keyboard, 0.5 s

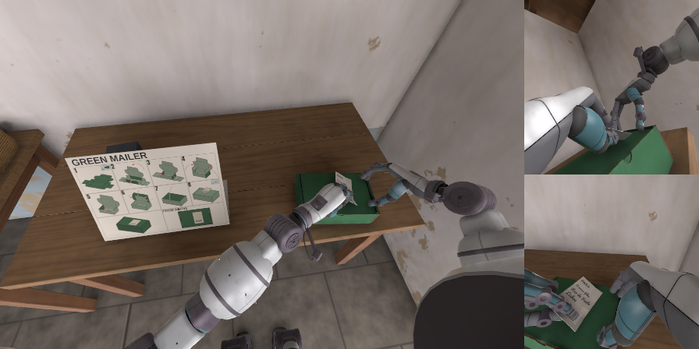R 366 638 388, -53 84 7, -2 -10 100, 79, tips 22 8 153, 29 108 155, 6 108 154. L 270 627 345, 69 60 41, -41 79 -47, 0, tips 22 -51 152, 25 -67 154, 9 -56 78. Base. Camera 743, 0 82 57, 100 0 0

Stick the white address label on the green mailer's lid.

R> s1
